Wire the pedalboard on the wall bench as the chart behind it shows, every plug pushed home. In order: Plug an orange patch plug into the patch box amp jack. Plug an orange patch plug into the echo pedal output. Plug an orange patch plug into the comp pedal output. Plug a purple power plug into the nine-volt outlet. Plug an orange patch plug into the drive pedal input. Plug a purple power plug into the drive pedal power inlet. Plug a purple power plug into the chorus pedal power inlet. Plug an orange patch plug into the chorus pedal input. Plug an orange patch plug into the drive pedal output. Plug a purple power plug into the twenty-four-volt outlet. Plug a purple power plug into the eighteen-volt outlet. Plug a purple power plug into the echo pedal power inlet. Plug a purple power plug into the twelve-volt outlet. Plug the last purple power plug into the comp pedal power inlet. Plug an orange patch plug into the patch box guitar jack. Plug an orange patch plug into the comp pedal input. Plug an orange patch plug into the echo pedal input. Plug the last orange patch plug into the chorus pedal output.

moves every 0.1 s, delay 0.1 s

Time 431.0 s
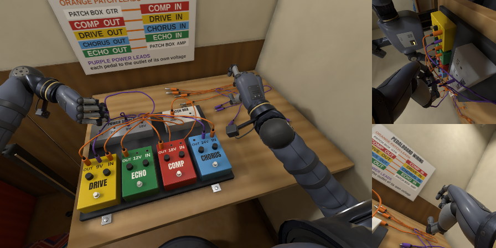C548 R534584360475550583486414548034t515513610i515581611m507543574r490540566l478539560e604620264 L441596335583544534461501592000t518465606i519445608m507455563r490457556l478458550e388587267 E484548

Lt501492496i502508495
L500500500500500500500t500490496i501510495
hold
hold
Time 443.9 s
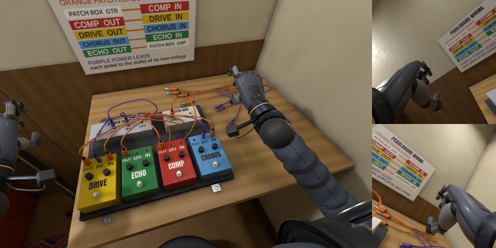C548 R534584360475550583486414548034t515513610i515581611m507543574r490540566l478539560e604620264 L398584318475550583515587452034t515487610i515420610m507457574r490460566l479461560e362556209 E484548

Le500511496
Le500511496
Le500511496
Le500511496
L500500500e500512496
Le500512496
Le500512496
Le500512496
Le500512496
Le500512496
Le500512496
Le500512496
Le500512496
Le500512496
Le500512496
Le500512496
Le500512496
Le500512496
Re500499500 Le504548480
Le516592465
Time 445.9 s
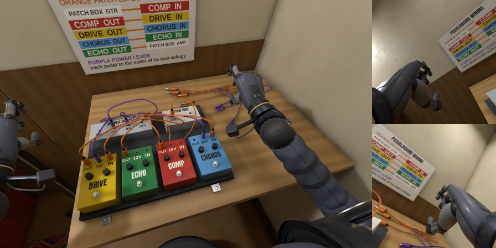C548 R534583360475550583486413548034t515513610i515581611m507543574r490540566l478539560e604620264 L399584319476550583514587452034t515487610i515420610m507457574r490460566l479461560e362558209 E484548

Le519594462
L488499495e523595457
Le528596452
Le533597447
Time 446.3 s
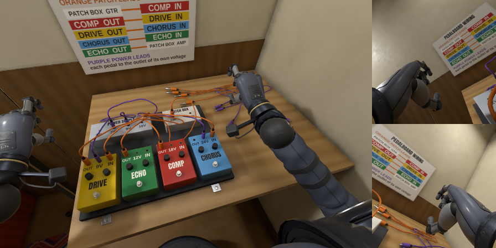C548 R534584360475550583486414548034t515513610i515581611m507543574r490540566l478539560e604620264 L407585322482551584512586451034t515487610i515420610m507457574r490460566l479461560e363567211 E484548

Le537593445
hold
L454502481500488502500
hold
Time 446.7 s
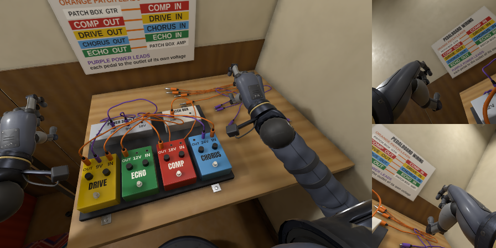C548 R534583360475550583486414548034t515513610i515581611m507543574r490540566l478539560e604620264 L404584321481550584513586451034t515487610i515420610m507457574r490460566l479461560e369589203 E484548

hold
L494500497
Ri500500501
Rt501497505i499505507
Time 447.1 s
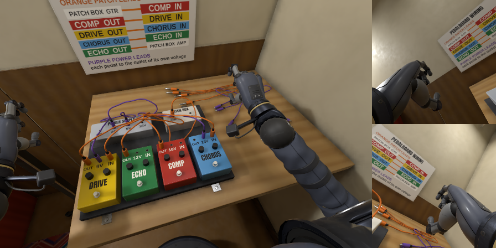C548 R534583360475550583486414548034t515513610i515581611m507543574r490540566l478539560e604620264 L398584318475550583514586452034t515487610i515420610m507457574r490460566l479461560e373593197 E484548

Rt503490512i499514513
Rt500482513i500517512
Rt498479508i501517506
Rt499485502i501508501
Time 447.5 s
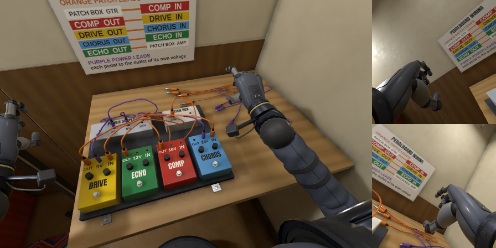C548 R534583360475550583486414548061t516496624i514600624m507543574r490540566l478539560e604620264 L398584318475550583515586452034t515487610i515420610m507457574r490460566l479461560e373594197 E484548

Rt500493499i501506499
Rt500497499
hold
hold
hold
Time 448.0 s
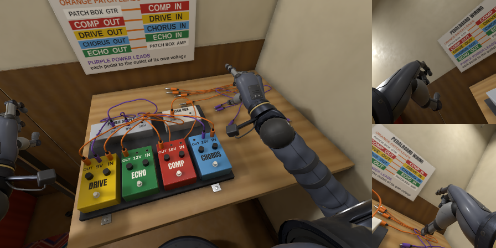C548 R534583360475550583486414548073t515487623i515606623m507543574r490540566l478539560e604620264 L398584318475550583515586452034t515487610i515420610m507457574r490460566l479461560e373594197 E484548

hold
R500498500 L500498500
R500492500e500491499 L500491500e502494500
R500483500e500482499 L500483500e502486499
R500477499e500478500 L500477499e500478500
R500474499e501477504 L500475499e498476502
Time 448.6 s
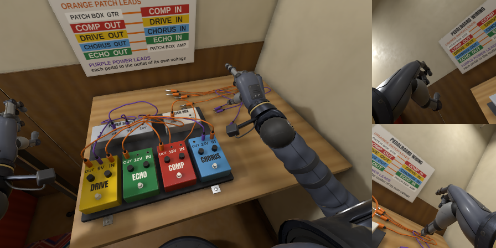C548 R534583360475550583486413548073t515487623i515606623m507543574r490540566l478539560e604620264 L398584318475550583515587452034t515487610i515420610m507457574r490460566l479461560e373594197 E484548

R500475500e501478503 L500476500e498477502
R500479501e500479501 L500479501e499479501
R500483500e499481497 L500482500e501481500
R500488500e498484494 L500488500e503486498
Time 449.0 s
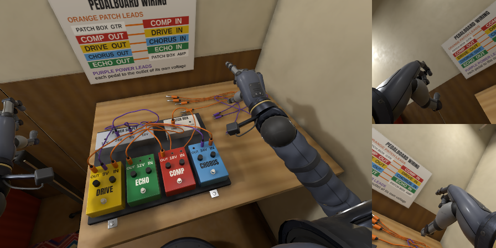C548 R534582360475550583486414548073t515487623i515606623m507543574r490540566l478539560e604619265 L398583318475550583515586452034t515487610i515420610m507457574r490460566l479461560e372593198 E484548

L500495500
hold
hold
hold
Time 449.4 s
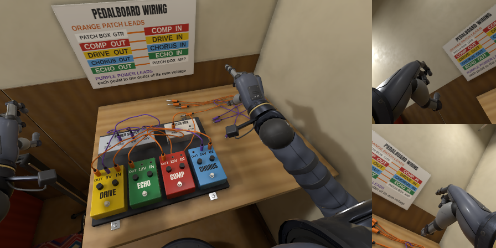C548 R534584360475550583486414548073t515487623i515606623m507543574r490540566l478539560e604620264 L398585318475550583515586452034t515487610i515420610m507457574r490460566l479461560e373594197 E484548

hold
hold
hold
hold
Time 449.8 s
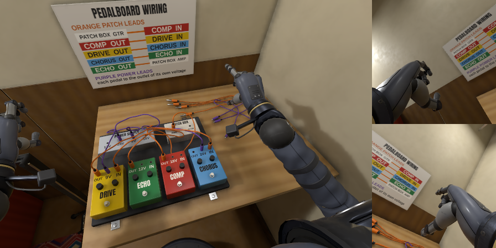C548 R534584360475550583486414548073t515487623i515606623m507543574r490540566l478539560e604620264 L398584318475550583515587452034t515487610i515420610m507457574r490460566l479461560e373594197 E484548

R497502504496499500500t500513502i500487502
R493503508491499499500t500518502i500482502
R489505513487499499500t500516501i500484501
R486506516484498499500t500512500i500488500
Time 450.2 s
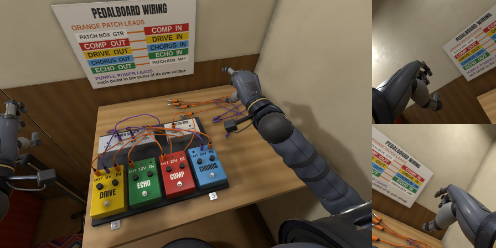C548 R531585362475557578485418555052t515501625i515591626m507543574r490540566l478539560e605618269 L398584318475550583515587452034t515487610i515420610m507457574r490460566l479461560e373594197 E484548

R486507516482498499500t500512500i500488500
R486506516482498499500t500514500i500488500
R486506516483497499500t500513500i500488500
R486506516483497499500t500510500i500493500
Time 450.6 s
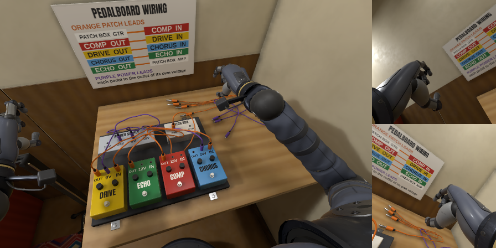C548 R525589369474576559482436574030t515516625i515577625m507543574r490540566l478539560e603611286 L398584318475550583515586452034t515487610i515420610m507457574r490460566l479461560e373594197 E484548

R486506516483498499500t500507500i500495500
R486506516483498499500t500502500i500496500
R485506516483498500500t500499500i500498500
R485507516483498500500t500506499i500492499m500500499r500500499l500500499
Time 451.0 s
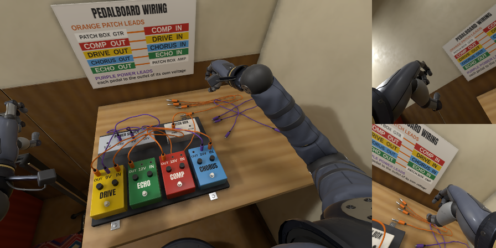C548 R518593376473590534478460589019t515523625i515570626m507543574r490540566l478539560e593605302 L398584318475550583515586452034t515487610i515420610m507457574r490460566l479461560e373594197 E484548

R486507516483498499500t500502500i499499500m499500500r500499500l501500500
R486509516484497499500t500505499i500495499r500500499l500500499
R486518515484497499500t500498500i500503500m500500501r500500501l501500500
R488529513484498499500i500502500
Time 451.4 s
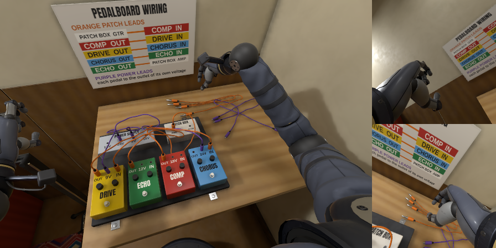C548 R512598382474596509474484595013t515527624i515566625m506543574r490540566l479539559e582601312 L398584318475550583515587452034t515487610i515420610m507457574r490460566l479461560e373594197 E484548

R492539510487499499500l500500501
R496543506491499500500
R498538502495500500500
R500527501498500500500r500500499
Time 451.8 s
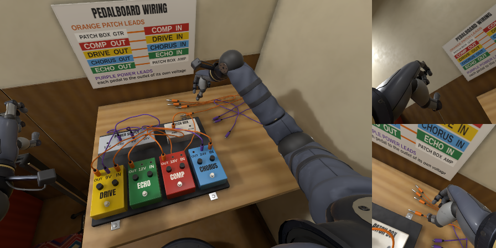C548 R510614384475597494472499596017t515524624i515568625m507543574r490540567l479539560e578603312 L398585318475550583515586452034t515487610i515420610m507457574r490460566l479461560e373594197 E484548

R500514500
hold
R500500500
hold
R500501500
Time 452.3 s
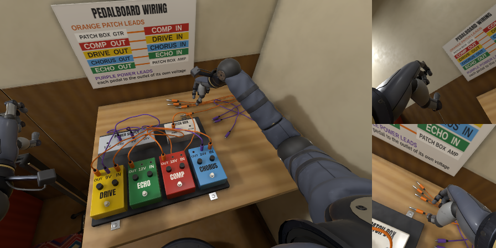C548 R509619384475597493472500596017t515524624i515568625m507543574r490540566l478539560e578605310 L398584318475550583515586452034t515487610i515420610m507457574r490460566l479461560e373594197 E484548

R498505500
R495510499500499500500
R493515499
R491519500500498500500
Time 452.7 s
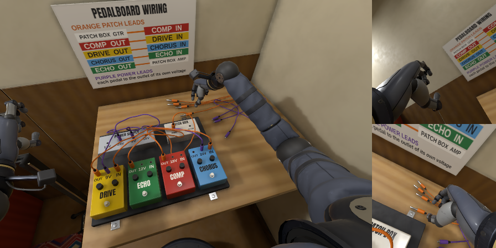C548 R508622384475597493471500596017t515524624i515568625m507543574r490540566l478539560e577606310 L398584318475550583515586452034t515487610i515420610m507457574r490460566l479461560e373594197 E484548

R491520500500498500500
R492520499500498500500
R493521499
R496520499
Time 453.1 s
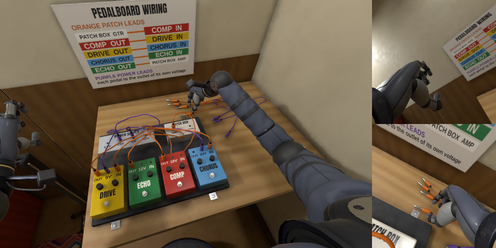C548 R504631384475597492469500595017t515524624i515568625m507543574r490540566l478539560e575609308 L398584318475550583515586452034t515487610i515420610m507457574r490460566l479461560e373594197 E484548

R499517499
R500512499
R500506500
hold
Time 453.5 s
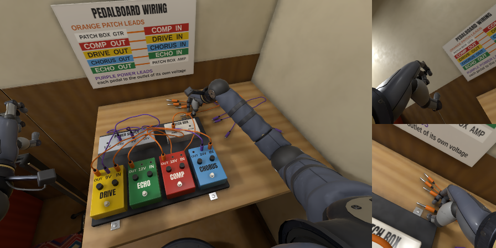C548 R504638384475597492469500595017t515524624i515568625m507543574r490540566l478539560e574612306 L398584318475550583515586452034t515487610i515420610m507457574r490460566l479461560e373594197 E484548

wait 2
R500500500t500504500i500496500
hold
Rt500504500i500496500
Rt500504500i500496500
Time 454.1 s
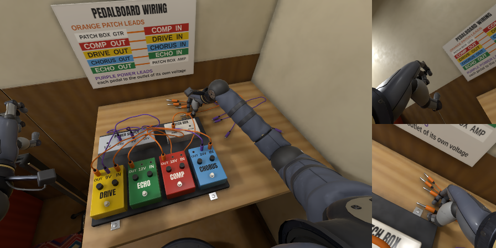C548 R504638384475597492469500595013t515527624i515566625m507543574r490540566l478539560e574612306 L398584318475550583515586452034t515487610i515420610m507457574r490460566l479461560e373594197 E484548

Ri500496500
Rt500503500i500496500
Rt500504500i500495500
Ri500495500
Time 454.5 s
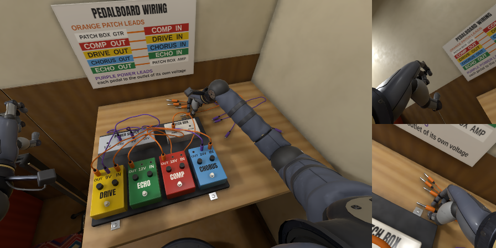C548 R504638384475597492469500595006t515531624i516561625m507543574r490540566l478539560e574612306 L398584318475550583515586452034t515487610i515420610m507457574r490460566l479461560e373594197 E484548

Rt500504500i501495500
Rt500501499i500498499
Rt500506498i501494498m500500498r500500499l500500499
Rt501511497i502489496m500500497r500500497l501500497
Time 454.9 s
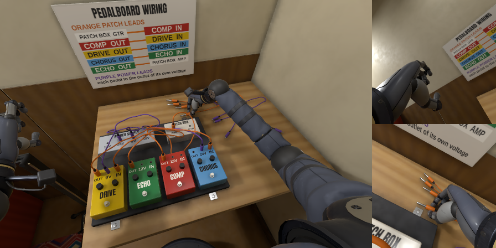C548 R504638384475597492469500595003t515532625i516558626m507543574r490540566l478539560e574612306 L398584318475550583515586452034t515487610i515420610m507457574r490460566l479461560e373594197 E484548

Rt501513496i502488496
Rm500500497r500500497l501501497
Rt501513496m500500497r500500497l501501497
Ri502488496m500500497
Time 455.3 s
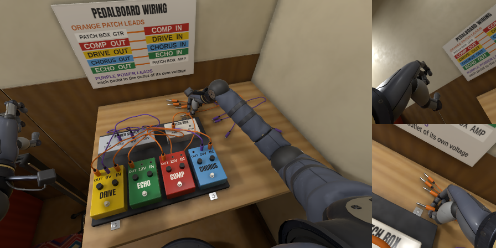C548 R504638384475597492469500595002t515534624i516557625m507544571r490540562l479539556e574612306 L398584318475550583515586452034t515487610i515420610m507457574r490460566l479461560e373594197 E484548

Rm500500497r500500497l500500498
R500498500m500500497r500500497l500500498
R500495499
R500492500t502512496m500500497r500501498l500501498
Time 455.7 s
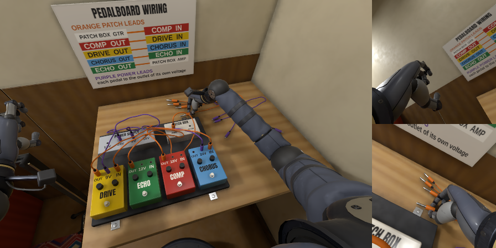C548 R504638384475597492469500595002t515534624i516557625m507544568r491540559l479540554e574612306 L398584318475550583515586452034t515487610i515420610m507457574r490460566l479461560e373594197 E484548

R500488502
R500484503
R501480505m500501498r499501499l500501499
R501483505
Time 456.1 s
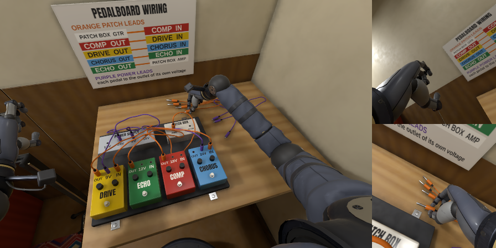C548 R503633384475597492469500595002t515534624i516557625m507544565r491541558l479541552e574610308 L398584318475550583515586452034t515487610i515420610m507457574r490460566l479461560e373594197 E484548

R501491503
Rr500501499
R500500500
hold
R501497503
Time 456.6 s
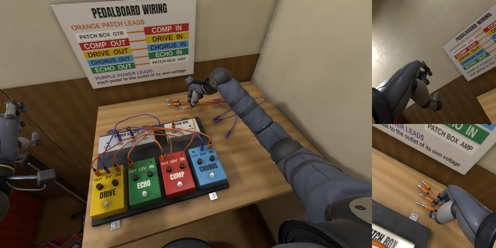C548 R504628386475597492469500595002t515534624i516557625m507545563r490542556l478541551e574608310 L398584318475550583515586452034t515487610i515420610m507457574r490460566l479461560e373594197 E484548

R502491508500502499500
R504485514500504499500
R505481518500505500500
R506477521500506500500
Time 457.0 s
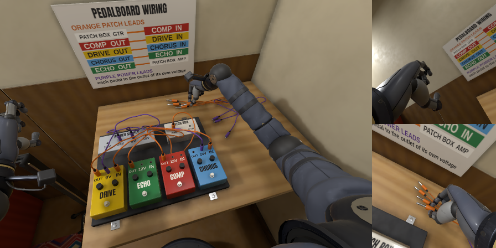C548 R505624390476597493472500596002t515534624i516557625m507545563r490542556l478541551e571605313 L398584318475550583515586452034t515487610i515420610m507457574r490460566l479461560e373594197 E484548

R507477522500506500500
R506482524501507500500
R505491527501509500500
R503498530500510500500
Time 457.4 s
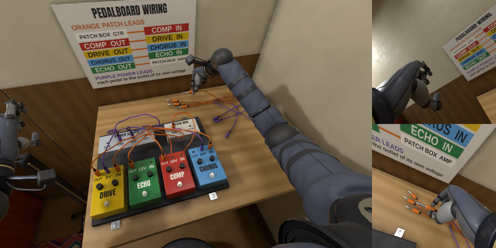C548 R507616399475597495481500598002t515534624i516557625m507545563r490542556l478541551e568599317 L398584318475550583515587452034t515487610i515420610m507457574r490460566l479461560e373594197 E484548

R503502531500511500500
R502507529501511500500
R501513525501509499500
R500521518501506499500
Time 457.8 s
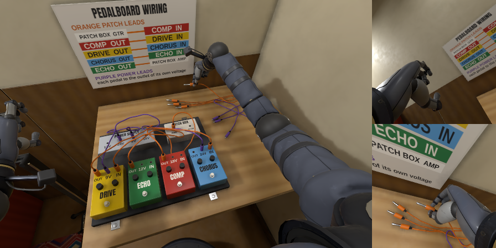C548 R509617412474597499496500600002t515534624i516557625m507545563r490542556l478541551e560594322 L398585318475550583515586452034t515487610i515420610m507457574r490460566l479461560e373594197 E484548

R499528509501504500500
R499532503
R499533500500501500500e499509496
R500529500
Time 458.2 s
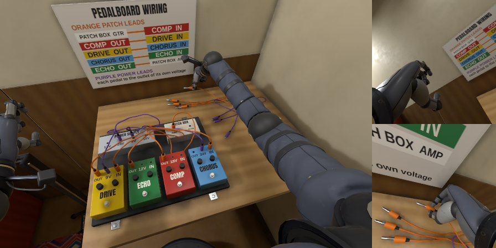C548 R508628418475597501502500600002t515534624i516557625m507545563r490542556l478541551e556595322 L398584318475550583515586452034t515487610i515420610m507457574r490460566l479461560e373594197 E484548

R501522500
R500513499
R500505499
hold
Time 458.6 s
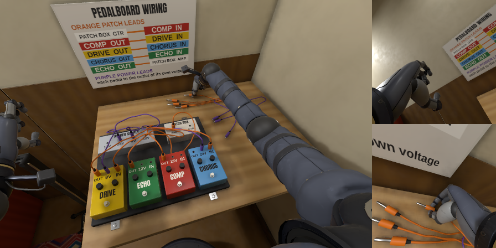C548 R508638417475597501503500600002t515534624i516557625m507545563r490542556l478541551e555597320 L398584318475550583515586452034t515487610i515420610m507457574r490460566l479461560e373594197 E484548

R500500500
hold
Rt501506498i501494498
Rt500501500i500500501
R500500499t500499500i500502500
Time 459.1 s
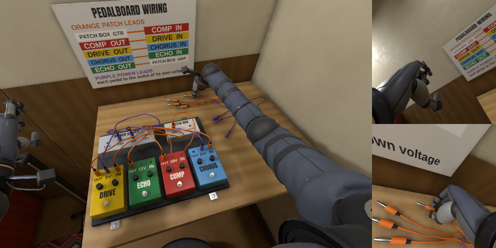C548 R508638418475597501503500600003t515533624i516557625m507545563r490542556l478541551e555597320 L398584318475550583515587452034t515487610i515420610m507457574r490460566l479461560e373594197 E484548

Rt500497500i500502500
Rt500496500i500503499
R501500499t500495500i499506499m500500502r500499502l500499501
R501499498t500497500m500499505r500497503l500499504
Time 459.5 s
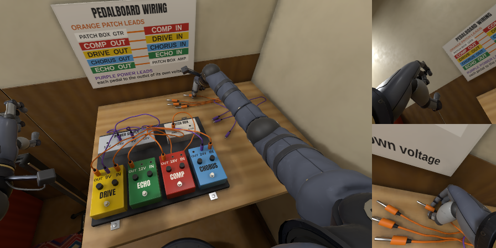C548 R508638417475597501503500600008t515530624i516560626m507545563r490542556l478541551e555597320 L398584318475550583515586452034t515487610i515420610m507457574r490460566l479461560e373594197 E484548

R500498499t500499500i499504500m500499504r500499506l500499503
R500495499m500499506r500499504l501499506
R500490499m499500505r500500503
R501482497m499500505r500500502
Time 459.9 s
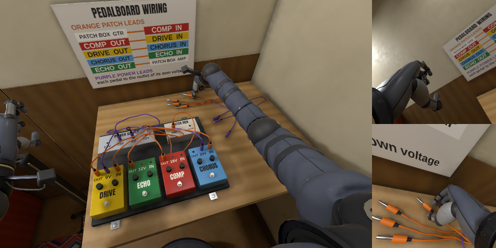C548 R508636417475597501503500600012t515528624i515566625m507543569r490540562l479540556e556597320 L398584318475550583515586452034t515487610i515420610m507457574r490460566l479461560e373594197 E484548

R502473493r500500502l500500502
R504467487m500500502r500500502
R506465481m500500502r500500502
R505474483r500500502
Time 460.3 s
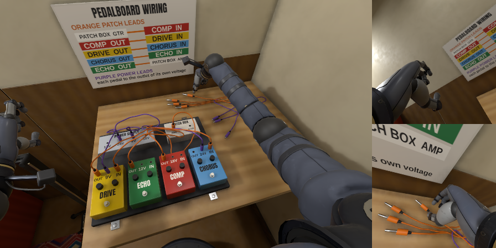C548 R510624413475597501503500600011t515528624i515566625m506543573r490540564l479540559e560597320 L398584318475550583515586452034t515487610i515420610m507457574r490460566l479461560e373594197 E484548

R503488491
hold
hold
hold
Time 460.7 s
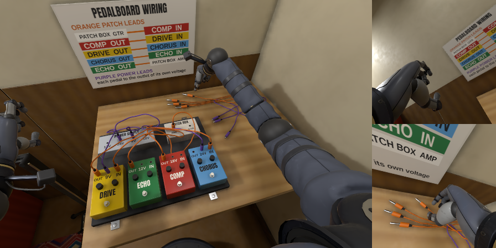C548 R511619409475597501503500600011t515528624i515566625m506543574r490540566l479540559e564597319 L398584318475550583515586452034t515487610i515420610m507457574r490460566l479461560e373594197 E484548

hold
hold
R500497500e501496500 L500497500e501498500
R500492500e501491500 L500492500e501493500
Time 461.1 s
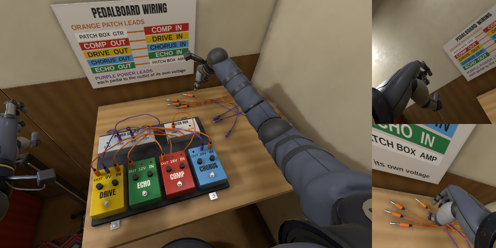C548 R510619409475597501503500600011t515528624i515566625m506543574r490540566l479540559e564597320 L398584318475550583515586452034t515487610i515420610m507457574r490460566l479461560e373594197 E484548

R500487500e501486500 L500487499e500487500
R500482499e501483500 L501483499e500482500
R500478500e500479500 L500478500e499478501
R500474500e500477501 L500474500e498476502
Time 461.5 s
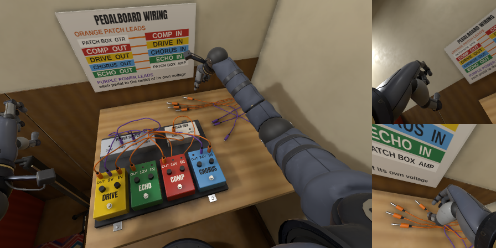C548 R510618409475597501503500600011t515528624i515566625m506543574r490540566l479540559e564598320 L398584318475550583515587452034t515487610i515420610m507457574r490460566l479461560e373595197 E484548

R500477500e500479501 L500476500e499478501
R500480500e500481500 L500479500e500480501
R500481500e500481500 L500480500e500480501
R500481500e500481500 L500481500e500481500
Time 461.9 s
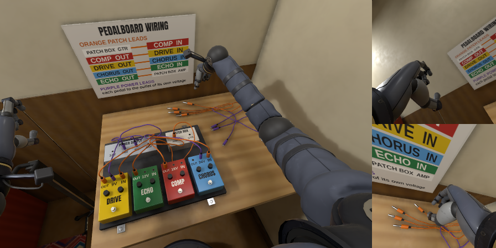C548 R510617409475597501503500600011t515528624i515566625m506543574r490540566l479540559e564597320 L398582318475550583515586452034t515487610i515420610m507457574r490460566l479461560e372594198 E484548

R500482500e500481499 L500482500e501482500
R500480500e500481499 L500481500e501481500
R500479500e500480500 L500479500e500479500
R500480500e500480500 L500480500e500480500
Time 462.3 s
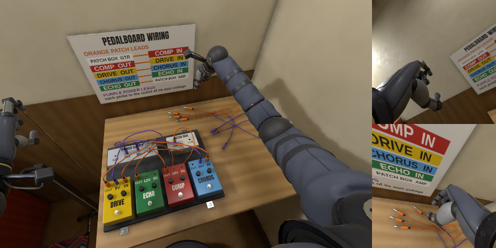C548 R510617409475597501503500600011t515528624i515566625m506543574r490540566l479540559e564597320 L398583318475550583515586452034t515487610i515420610m507457574r490460566l479461560e372594198 E484548

R500480500e501480500 L501480500e500480500
R500481499e501481500 L501481500e500481500
R500480500e500481500 L500480499e500480500
R500482500e500482500 L500482499e500481499
